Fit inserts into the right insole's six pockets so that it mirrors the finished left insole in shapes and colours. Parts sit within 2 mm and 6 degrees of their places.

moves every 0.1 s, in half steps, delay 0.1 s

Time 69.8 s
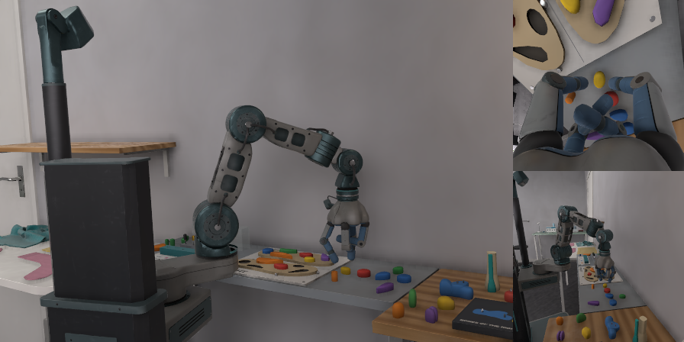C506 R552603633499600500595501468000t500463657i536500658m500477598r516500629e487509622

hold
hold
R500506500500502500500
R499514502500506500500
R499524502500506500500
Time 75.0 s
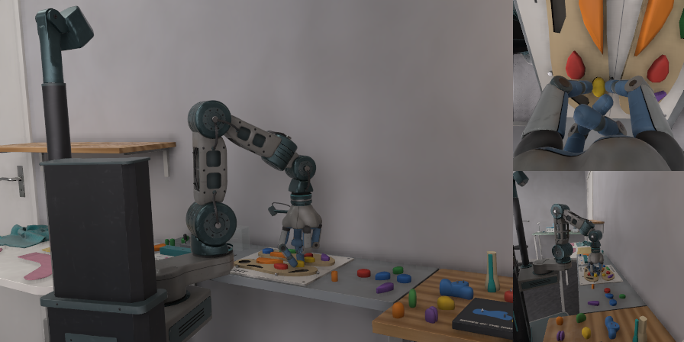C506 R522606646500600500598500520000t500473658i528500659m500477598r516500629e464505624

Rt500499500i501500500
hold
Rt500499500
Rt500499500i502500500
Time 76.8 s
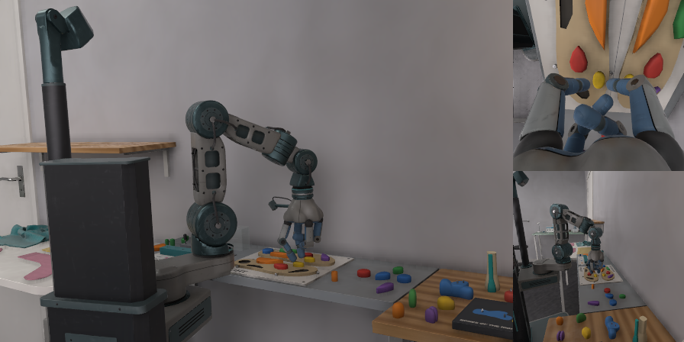C506 R524601645500600500596500527000t500467657i532500659m500477598r516500629e463505623

R570484440500452500500
R578498433500448500500
R578506433500448500500
R574510432500448500500
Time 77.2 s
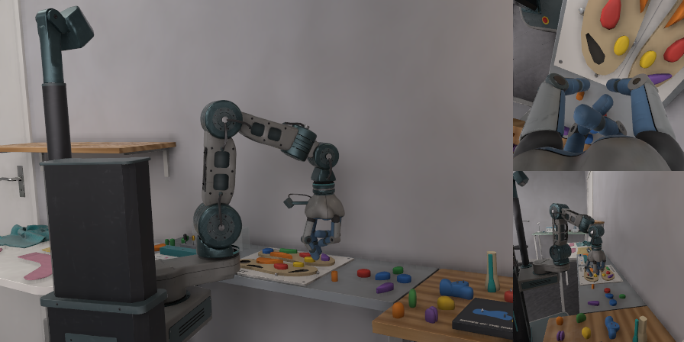C506 R539598632500600500581500558000t500467657i532500658m500477598r516500629e472505617

R573510434498448499500
R573510434498446499500
R574510432499446497500i501500500
R574510432501448498500
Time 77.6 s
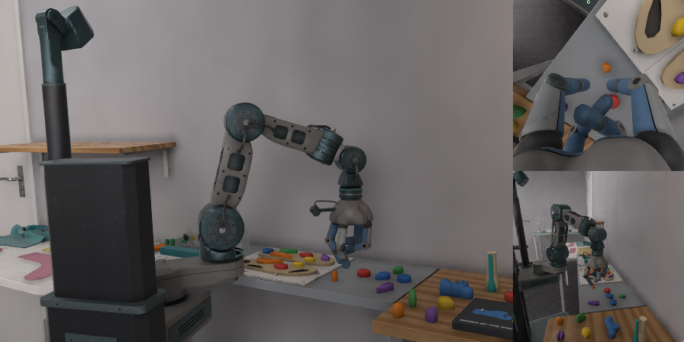C506 R554600618499600500553501585000t500467657i532500658m500477598r516500629e486507611

R571510433501450498500
R563510440501454498500
R552508448498460499500
R536504465498472499500
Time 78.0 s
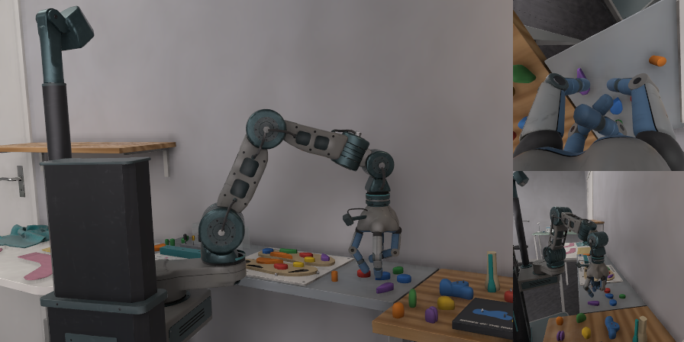C506 R568602605499600500521500598000t500467657i533500658m500477598r516500629e500512603

R523502478499482497500
R510500489
hold
R499500502500500500500
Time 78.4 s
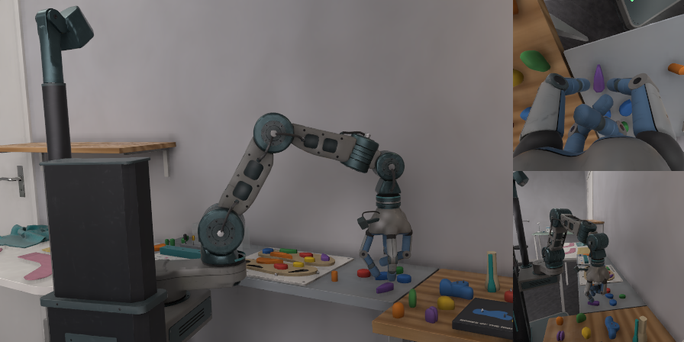C506 R572602600500600500510500600000t500467657i533500658m500477598r516500629e504514600

R499500502
R500500500
hold
R500502500
R500508500
R499518502
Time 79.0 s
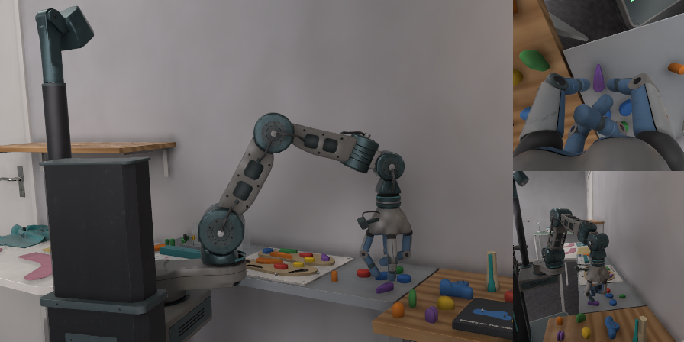C506 R572603601500600500510500600000t500467657i533500658m500477598r516500629e504514601

R499528502
R500530500
R500524500
R500514500
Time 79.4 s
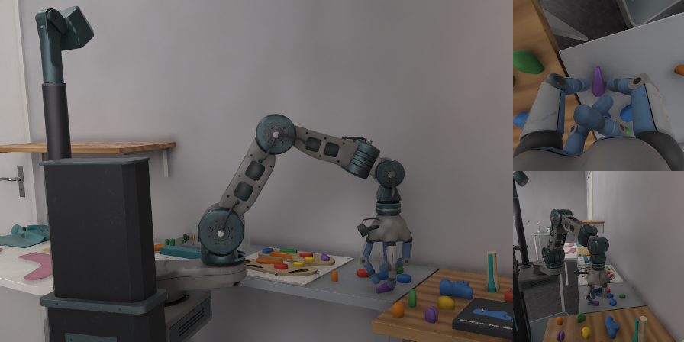C506 R572608601500600500510500600000t500467657i533500658m500477598r516500629e506515601

hold
hold
hold
Rt500504501i497500501
hold
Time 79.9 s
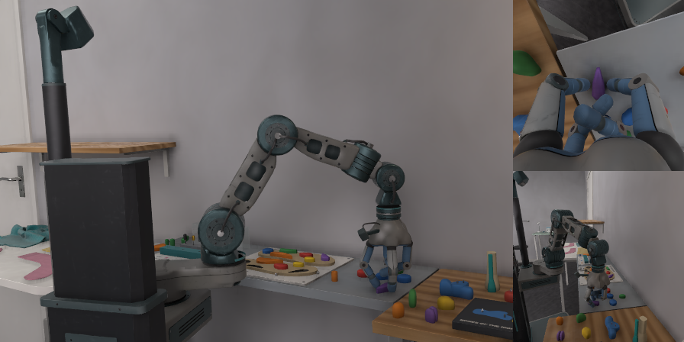C506 R572609601500600500510500600000t500467658i533500658m500477598r516500629e506516601

Rt500505501
Rt500506499i497500500
Ri497500500
Ri496500500
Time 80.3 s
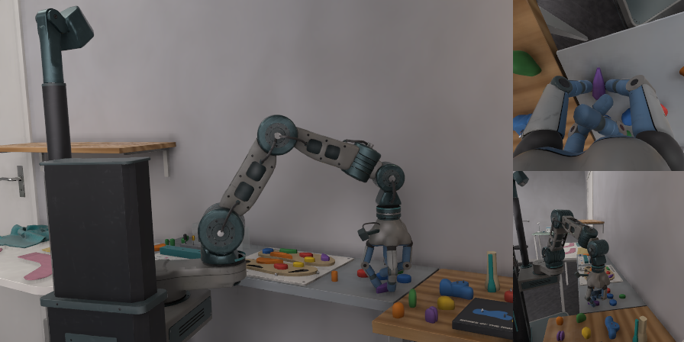C506 R572609601500600500510500599000t500474658i529500658m500477598r516500629e506516601

hold
Rt500502500i496500500
Rt500503500i496500500
Ri495500499
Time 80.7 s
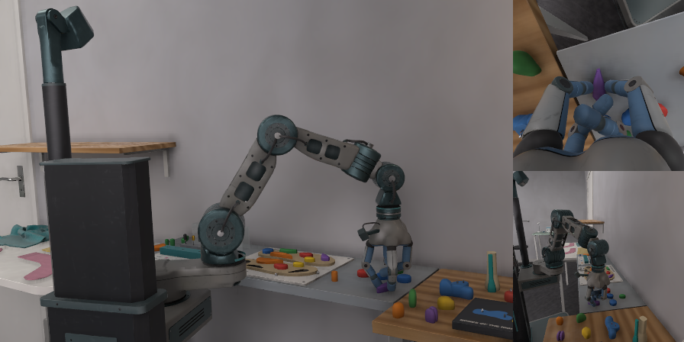C506 R572609601500600500510500600000t500475658i527500659m500477598r516500629e506516601

Rt500504499i493500498
Rt500504498
hold
R500494500t500500499i498500499
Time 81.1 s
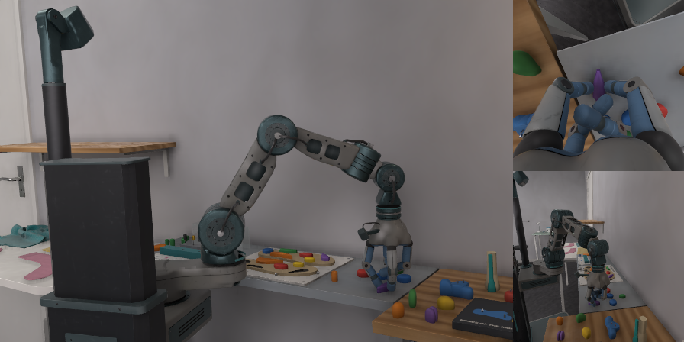C506 R572609601500600500510500599000t500476658i526500659m500477598r516500629e506516601

R500482500t500499500
R489468508500504500500
R471456521500510500500t500501500
R450456539500516500500t500502499
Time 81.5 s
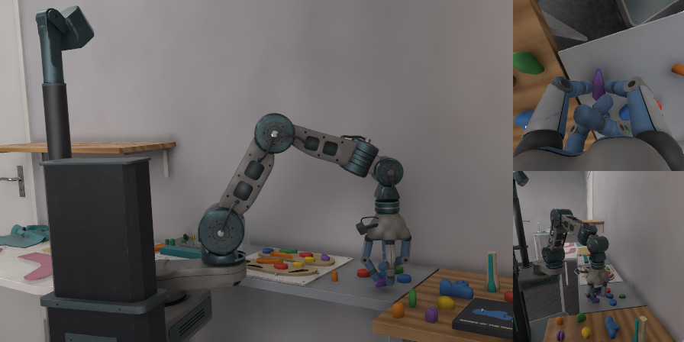C506 R571605602500600500512500599000t500475658i527500659m500477598r516500629e505514601

R430468552500518500500i498500500
R418484561500520500500e425472522
R412492565499522502500
R412498565501522503500
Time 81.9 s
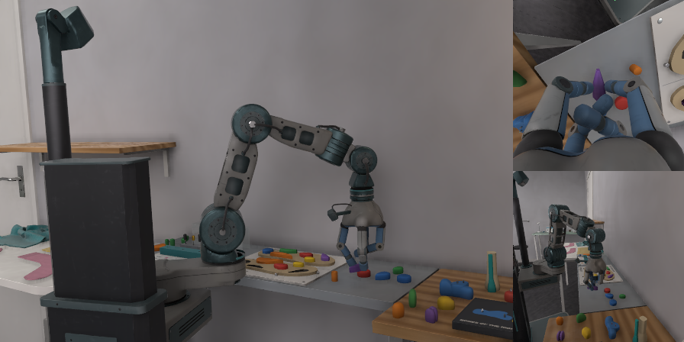C506 R556599613501600500525500597000t500475657i527500660m500477598r516500629e491508606

R411500566501520503500
R412500565500520500500
R412500565500520500500
R417502560501520503500
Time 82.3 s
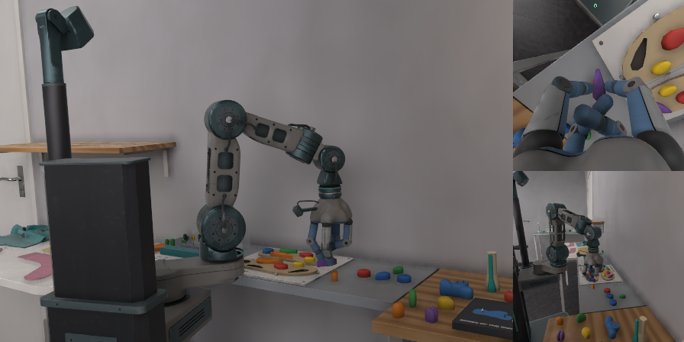C506 R538599626501600499540500592000t500476657i527500660m500477598r516500629e475505610

R427506554501518503500
R445512541501514503500
R466518525501510503500
R486516510
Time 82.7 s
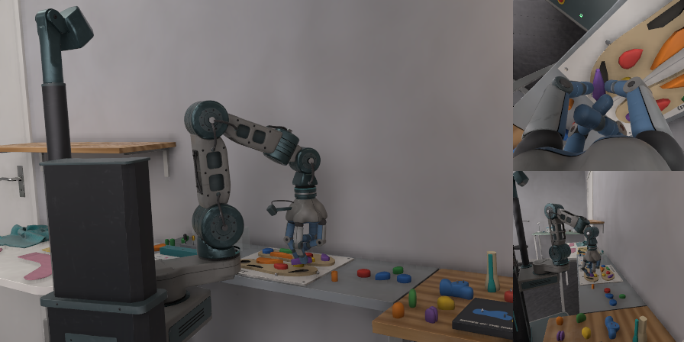C506 R524601637500600500550500586000t500476657i527500660m500477598r516500629e463505613

hold
R499500502500500500500
hold
hold
hold
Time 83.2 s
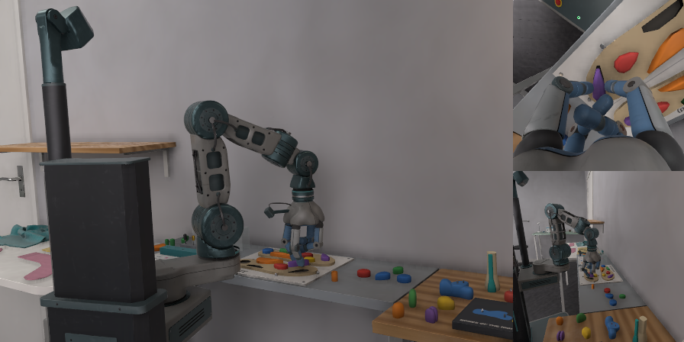C506 R523602637500600500552500586000t500476657i527500660m500477598r516500629e463505614

R500504500
R498508499500502500500
R498514499500504500500
R498518499500504500500
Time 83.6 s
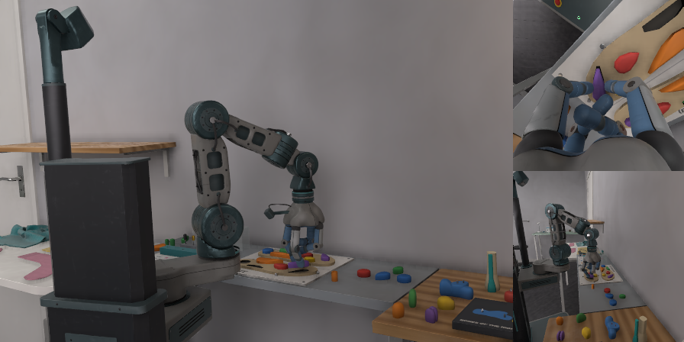C506 R523603637500600500553500585000t500476657i527500660m500477598r516500629e463505614

R498516499
R500510500
R500504500
hold
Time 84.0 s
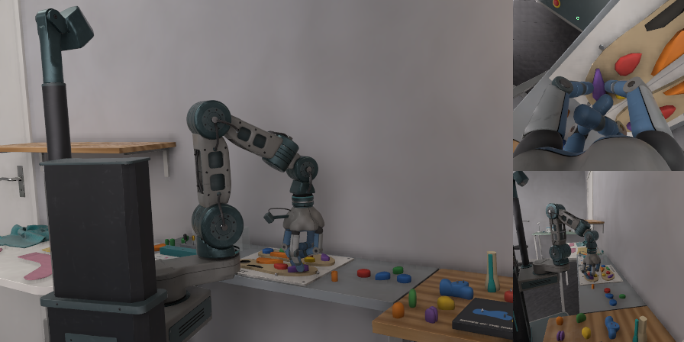C506 R523606637499600500554500584000t500475657i527500660m500477598r516500629e464505615

Rt500501500i499500500
hold
Rt500500499
Rt500500499
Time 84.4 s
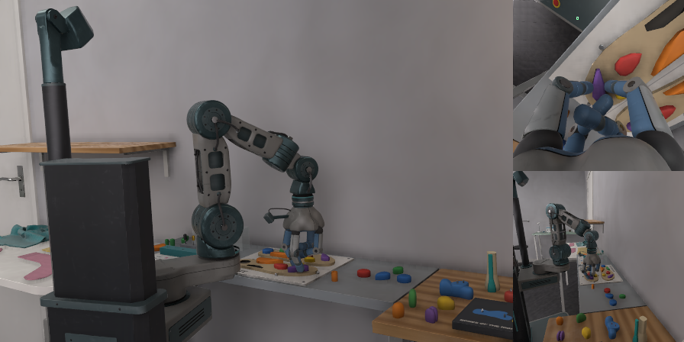C506 R523606637499600500554500584000t500475658i527500660m500477598r516500629e464505615

R500500500
Ri499500500
Ri499500500
hold
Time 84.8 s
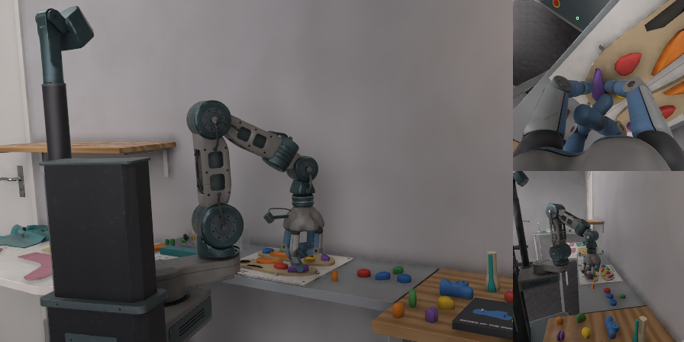C506 R523606637499600500554500584000t500474657i527500660m500477598r516500629e464505615

hold
Rt500499500i501500500
hold
Rt500499500
Rt500499500i501500500
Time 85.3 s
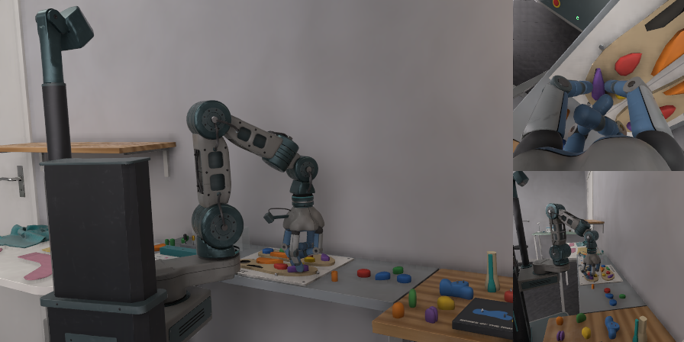C506 R523606637500600500554500584000t500473657i527500660m500477598r516500629e464505615

Rt500499500
Rt500499500
Rt500499500i501500500
Rt500499500
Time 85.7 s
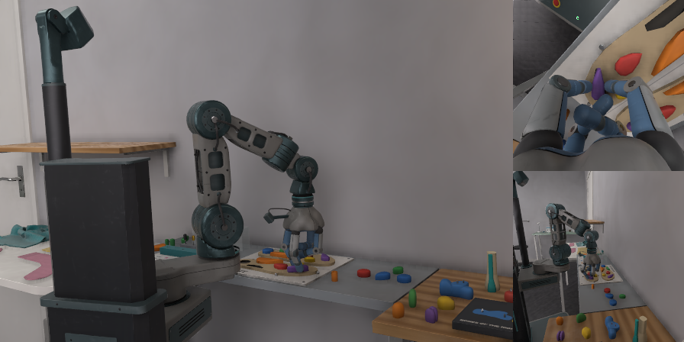C506 R523606637500600500554500584000t500472657i528500660m500477598r516500629e464505615

Rt500499500
Rt500499500i501500500
Rt500499500
Rt500499500
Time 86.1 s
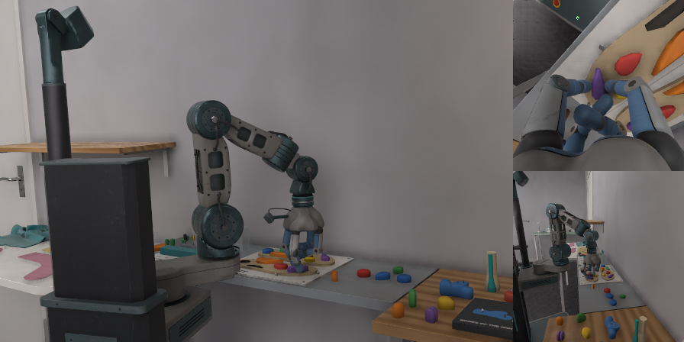C506 R523606637500600500554500584000t500471657i528500659m500477598r516500629e464505615

Rt500499500i501500500
Rt500499500
Rt500499500
Rt500499500i501500500
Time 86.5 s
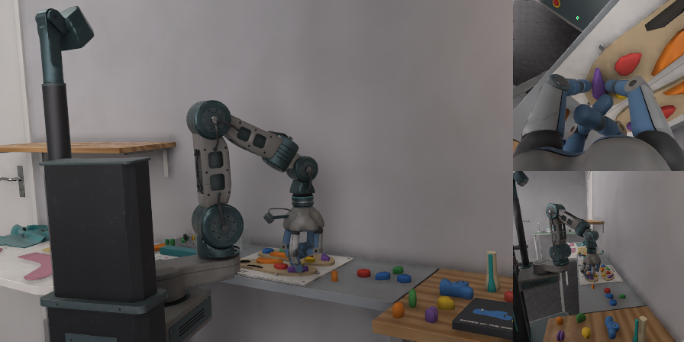C506 R523606637500600500554500584000t500470657i529500659m500477598r516500629e464505615

Rt500499500
Ri501500500
R500500500500498500500t500495499i504500500
R501502503500496500500
R501502503500492500500t500494500i504500500
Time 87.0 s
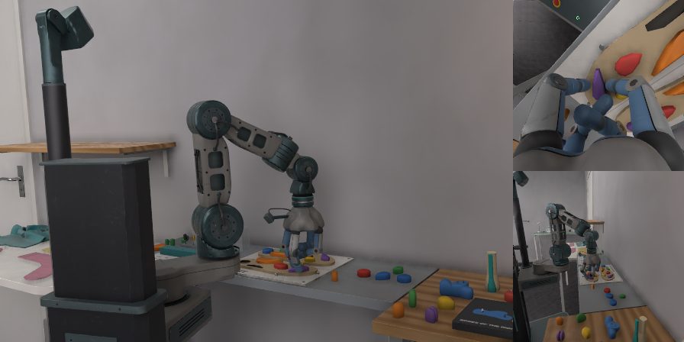C506 R523606637500600500553500585000t500466657i531500659m500477598r516500629e464505615

R501502503500490500500t500494501i505500501
R499502502500492500500i506500501
Rt500498500i507500502
hold
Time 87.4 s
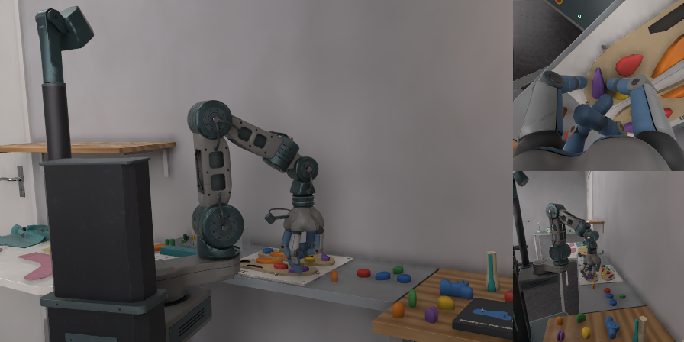C506 R523606638500600500548500588000t500460657i533500659m500477598r516500629e465505615

R500502500i507500502
hold
Rt500505501i503500500
Rt500503501i502500499
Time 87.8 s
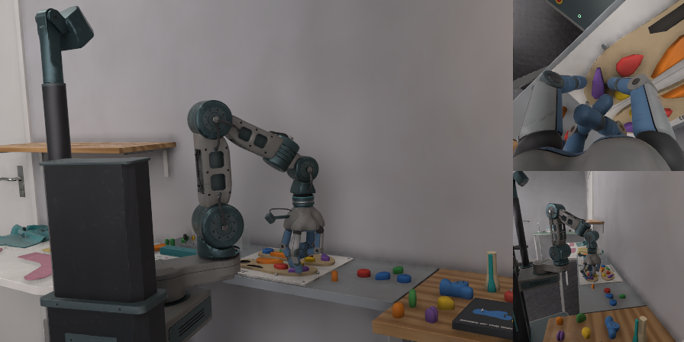C506 R523606638499600500548500588000t500460657i535500660m500477598r516500629e465505615

Rt500503501
Rt500504501
Rt500504501i502500500
Rt500505500
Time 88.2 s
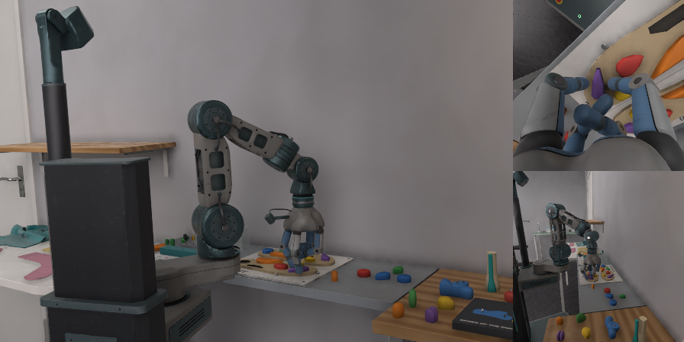C506 R523606638499600500548500588000t500465658i535500658m500477598r516500629e465505615

Rt500505501
Rt500505501i501500500
Rt500505500
Rt500508499
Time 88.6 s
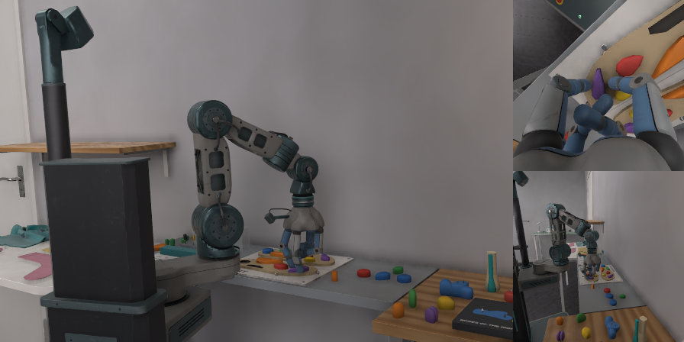C506 R523606638499600499548501588000t500470660i537500658m500477598r516500629e465505615

Rt500510497
Rt500510496
Rt500507497
Rt500503498i501500500
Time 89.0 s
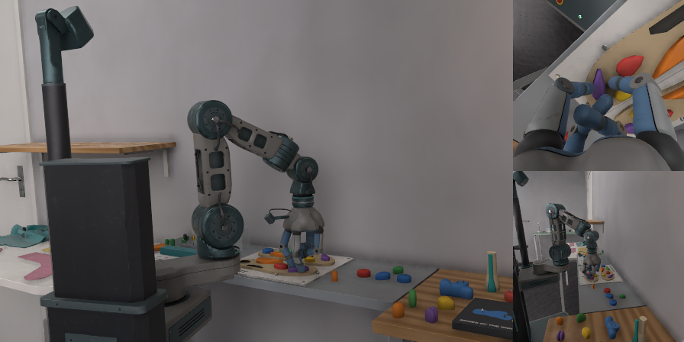C506 R523606637499600499548501588000t500478657i537500658m500477598r516500629e465505615

Rt500501498
Rt500499499i502500500
Rt500497499i502500499
Rt500496501
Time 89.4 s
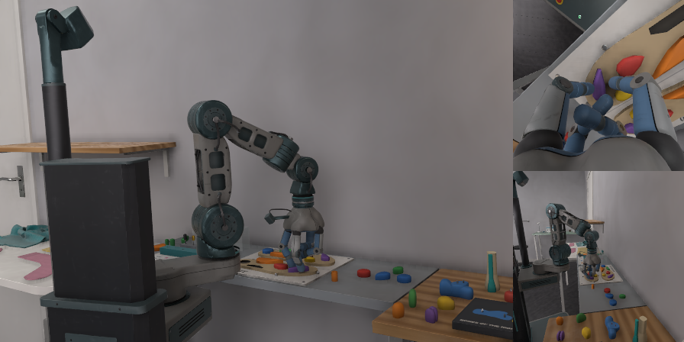C506 R523606638499600500548501588000t500476656i538500658m500477598r516500629e465505615

Rt500497502
Rt500500502
hold
Rt500503499
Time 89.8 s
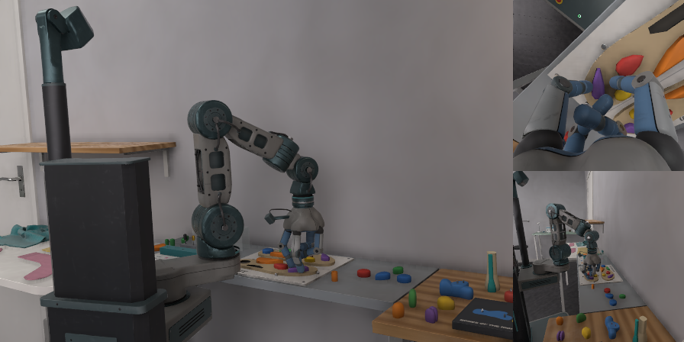C506 R523606638500600500548501588000t500474658i539500657m500477598r516500629e465505615

Rt500505498
Rt500506498
Rt500506498
hold
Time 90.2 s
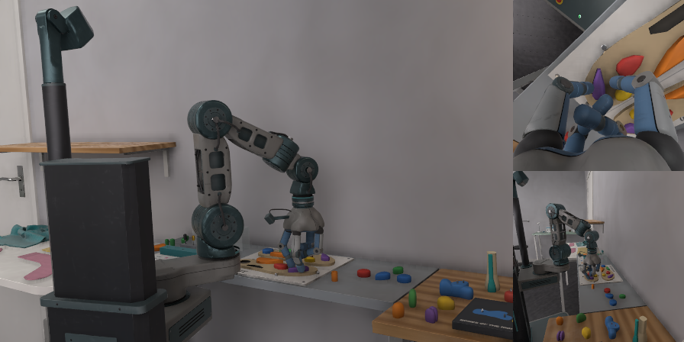C506 R523606638499600500548501588000t500477657i539500657m500477598r516500629e465505615

Rt500504499
Rt500502499
Rt500500499
Rt500499500
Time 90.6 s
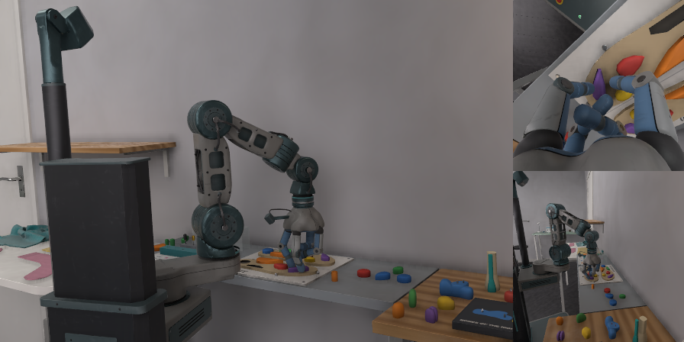C506 R523606637499600500548501588000t500477657i539500657m500477598r516500629e465505615

Rt500498500
Rt500498501
hold
Rt500500501
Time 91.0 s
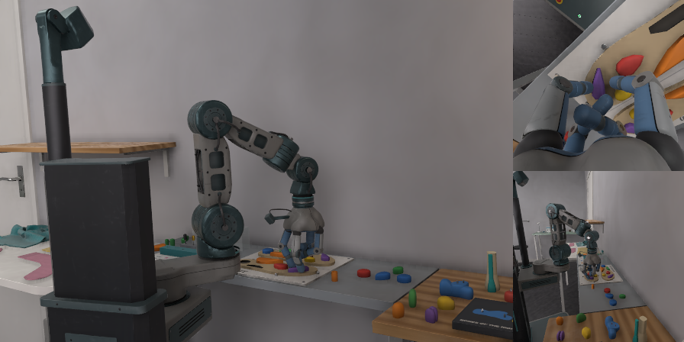C506 R523606638500600500548500588000t500474658i539500657m500477598r516500629e465505615

Rt500502500
Rt500504499
Rt500505499
Rt500505498
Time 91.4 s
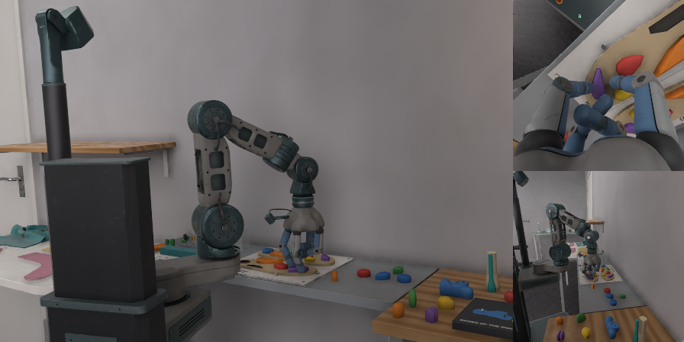C506 R523606638500600500548501588000t500476658i539500657m500477598r516500629e465505615

hold
Rt500503498
Rt500501498
Rt500500498
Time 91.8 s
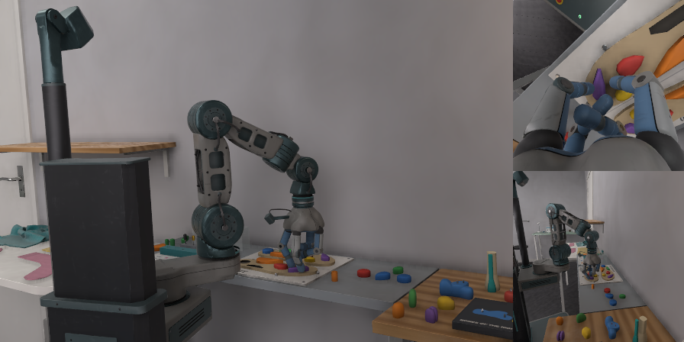C506 R523606637499600500548501588000t500477657i539500657m500477598r516500629e465505615

Rt500499499
Rt500498501
Rt500500502
Rt500503501
